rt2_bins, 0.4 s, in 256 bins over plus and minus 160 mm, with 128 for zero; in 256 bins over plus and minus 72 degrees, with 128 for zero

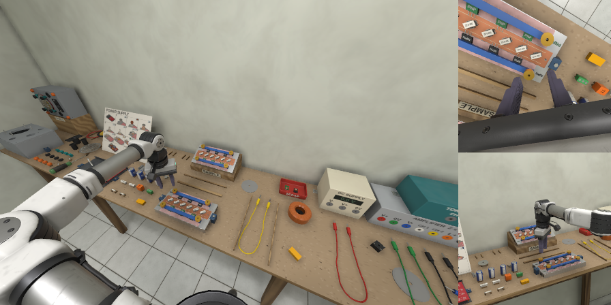R 772 125 126, 1 0 -100, -4 100 0, 40. Base. Camera 255 -22 637, 78 -21 -59, -25 -97 0

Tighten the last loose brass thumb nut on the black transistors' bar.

0 83 161 161 128 128 128 19 128 128 128
